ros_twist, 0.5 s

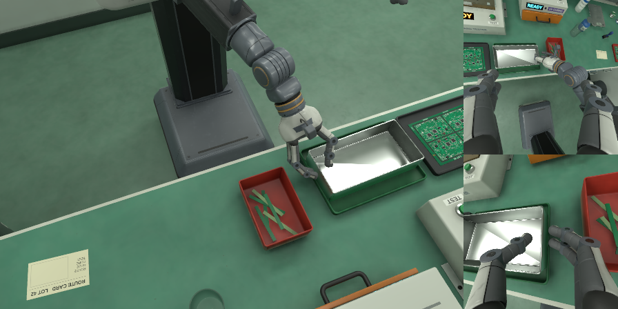R 727 76 925, 64 25 -73, 11 -97 -23, 25, tips 0 -22 145, 12 20 146, -12 20 146. L 560 187 1222, 49 -32 -81, -19 -95 26, 126, tips 0 75 145, 12 -74 147, -12 -74 147. Camera 1009 -219 1614, -48 15 -87, 34 94 -2

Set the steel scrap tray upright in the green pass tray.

right_twist: {linear: {x: -0.121, y: -0.001, z: 0.139}, angular: {x: 0.00, y: 0.00, z: 0.00}}
right_gripper: {position: 0.066}
right_thumb: {thumb_x: 0.000, thumb_y: -0.016, thumb_z: 0.000}
right_index: {index_x: 0.000, index_y: 0.019, index_z: 0.000}
right_middle: {middle_x: 0.000, middle_y: 0.019, middle_z: 0.000}
left_twist: {linear: {x: 0.000, y: 0.000, z: 0.000}, angular: {x: 0.00, y: 0.00, z: 0.00}}
left_gripper: {position: 0.126}
left_thumb: {thumb_x: 0.000, thumb_y: 0.000, thumb_z: 0.000}
left_index: {index_x: 0.000, index_y: 0.000, index_z: 0.000}
left_middle: {middle_x: 0.000, middle_y: 0.000, middle_z: 0.000}
